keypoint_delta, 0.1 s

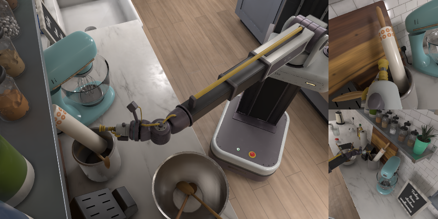R -207 736 430, -100 -3 5, 5 14 99, 40. Camera 1012, 0 83 56, 100 0 0

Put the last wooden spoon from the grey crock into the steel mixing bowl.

R506509498502501489498480491
